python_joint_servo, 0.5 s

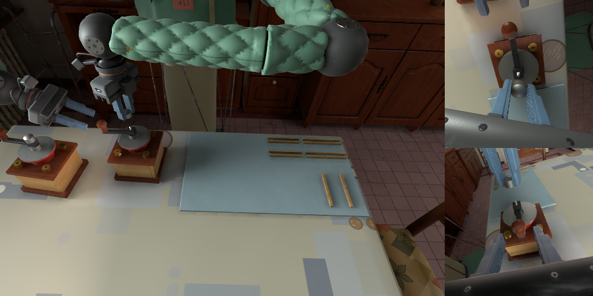R joints 18 110 -52 135 -1 32 63, 451 -385 197, 28 85 -44, 95 -31 -1, 46. L joints 90 1 -89 111 90 -91 158, 488 -271 234, 0 0 -100, -75 67 0, 23. Torso joints 646. Base. Camera 1078 -176 716, -63 19 -75, 26 97 3
right.servo_j([0.316, 1.928, -0.905, 2.359, -0.023, 0.561, 1.106])
right.gripper.move(0.046)
left.servo_j([1.570, 0.026, -1.549, 1.937, 1.571, -1.586, 2.754])
left.gripper.move(0.023)
torso.move(0.646)
base.move(0.000, 0.000, 0.000)

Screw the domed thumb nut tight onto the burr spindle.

right.servo_j([0.315, 1.926, -0.903, 2.359, -0.024, 0.559, 1.106])
left.servo_j([1.566, 0.025, -1.554, 1.939, 1.562, -1.582, 2.765])
left.gripper.move(0.011)
